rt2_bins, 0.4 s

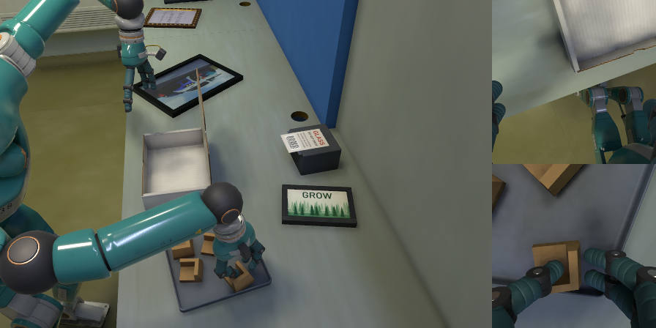R 694 -68 38, 11 12 -99, 67 73 16, 18, tips 0 -18 146, 12 17 146, -12 17 146. L 341 325 175, 0 -17 -98, 0 -98 17, 126, tips 0 75 145, 12 -74 147, -12 -74 147. Base. Camera 791 -537 787, -13 72 -69, 98 17 -1

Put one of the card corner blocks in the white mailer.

0 128 128 128 128 128 128 247 128 132 128 128 125 128 128 125 128 128 128 128 128 128 128 0 128 128 128 128 128 128 128 128 128 128 128 128
